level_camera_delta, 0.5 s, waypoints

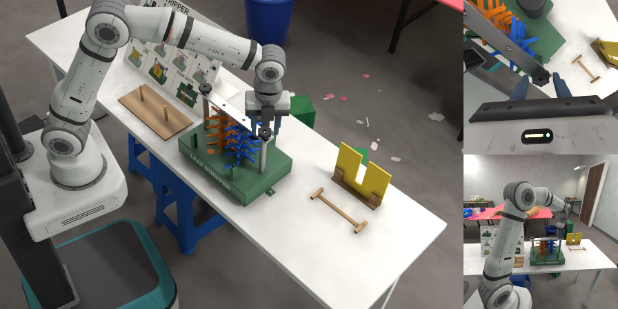R 98 1015 979, 0 100 0, 100 0 1, 48. Base. Camera 1252, 1 75 66, 100 -1 0

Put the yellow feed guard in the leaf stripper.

R546477504510429504500 B500500500
